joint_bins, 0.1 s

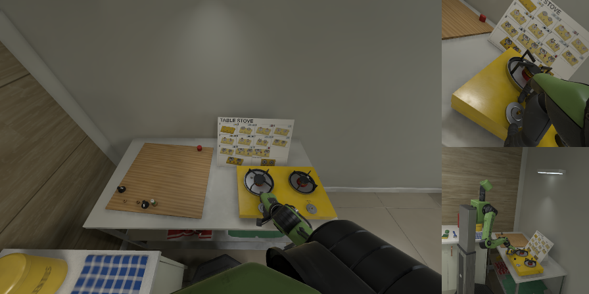R joints -36 30 126 -57 43, 300 -286 910, 0 0 -100, 95 -31 0, 28, tips 15 17 107, 16 76 108, 7 45 64, -10 42 57. Torso joints 860. Base. Head -18 48. Camera 125 -25 1614, 64 -21 -74, -31 -95 0

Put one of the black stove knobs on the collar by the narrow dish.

128 129 131 125 130 97 128 127 130 128 129 130 128 128 130 128 128 130 128 128 128 128 128 128
